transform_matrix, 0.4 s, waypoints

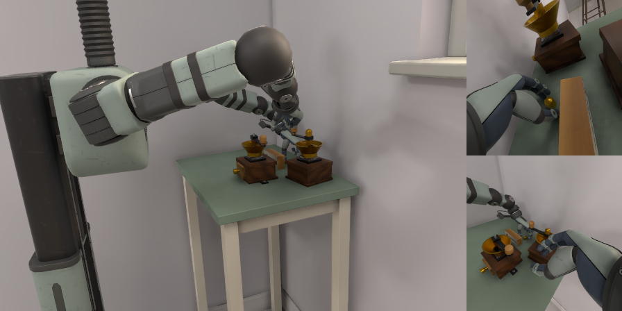R 494 71 204, -26 59 -76, 92 39 -1, 25, tips 13 21 104, 20 58 105, 5 58 105, -8 34 55. L 616 309 16, -21 -18 -96, -67 74 0, 32, tips 13 -17 105, 20 -61 106, 5 -62 105, -8 -33 55. Base. Camera 162 -906 429, 19 94 -28, 97 -21 -7
right matrix: -0.293 0.921 -0.257 0.494 0.706 0.390 0.591 0.071 0.644 -0.009 -0.765 0.204; gripper: 0.025; thumb: 0.013 0.021 0.104; index: 0.020 0.058 0.105; middle: 0.005 0.058 0.105; ring: -0.008 0.034 0.055
left matrix: -0.714 -0.669 -0.206 0.616 -0.644 0.743 -0.182 0.309 0.275 0.003 -0.961 0.016; gripper: 0.032; thumb: 0.013 -0.017 0.105; index: 0.020 -0.061 0.106; middle: 0.005 -0.062 0.105; ring: -0.008 -0.033 0.055
base: 0.000 0.000 0.000

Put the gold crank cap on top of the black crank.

right middle: 0.005 0.057 0.105; ring: -0.008 0.033 0.055
left matrix: -0.714 -0.669 -0.206 0.616 -0.644 0.743 -0.182 0.307 0.275 0.003 -0.961 0.017
base: 0.000 0.000 -0.001
